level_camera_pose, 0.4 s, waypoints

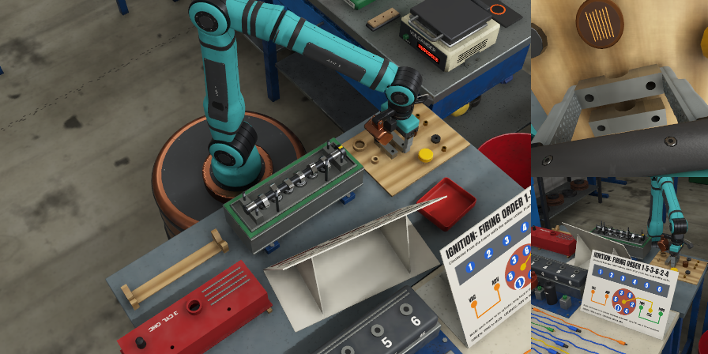R 278 1528 1213, 0 100 0, 57 0 -82, 79. Camera 1553, -6 81 58, 100 7 0
R569882553500600500557500418079

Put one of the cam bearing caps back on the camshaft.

R569878553500600500557500418069
